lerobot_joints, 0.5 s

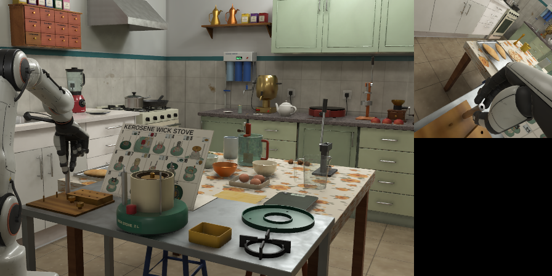R joints -6 15 95 -10 38 -8, 718 86 115, 0 1 -100, 100 8 0, 14, tips 21 48 177, 34 83 178, 9 85 178, -14 57 94, -30 55 85. Torso joints 359. Base. Camera -844 -562 483, 99 8 -15, 8 -100 1
{"j1.pos": -5.6, "j2.pos": 14.9, "j3.pos": 95.3, "j4.pos": -10.3, "j5.pos": 37.7, "j6.pos": -8.0, "grip.pos": 10, "thumb_x.pos": 21.3, "thumb_y.pos": 48.2, "thumb_z.pos": 176.6, "index_x.pos": 33.7, "index_y.pos": 82.9, "index_z.pos": 178.1, "middle_x.pos": 8.8, "middle_y.pos": 84.5, "middle_z.pos": 178.1, "ring_x.pos": -14.3, "ring_y.pos": 56.7, "ring_z.pos": 94.1, "little_x.pos": -30.2, "little_y.pos": 55.4, "little_z.pos": 84.6, "t1.pos": 359.0, "forward.pos": 0.0, "left.pos": 0.0, "turn_left.pos": 0.0}

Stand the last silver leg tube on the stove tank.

{"j1.pos": -5.7, "j2.pos": 14.9, "j3.pos": 95.4, "j4.pos": -10.3, "j5.pos": 37.5, "j6.pos": -7.9, "grip.pos": 0, "thumb_x.pos": 22.1, "thumb_y.pos": 59.2, "thumb_z.pos": 174.1, "index_x.pos": 33.0, "index_y.pos": 74.5, "index_z.pos": 176.6, "middle_x.pos": 8.9, "middle_y.pos": 77.3, "middle_z.pos": 176.7, "ring_x.pos": -14.3, "ring_y.pos": 57.7, "ring_z.pos": 91.1, "little_x.pos": -30.2, "little_y.pos": 56.4, "little_z.pos": 81.6, "t1.pos": 359.0, "forward.pos": 0.0, "left.pos": 0.1, "turn_left.pos": 0.0}
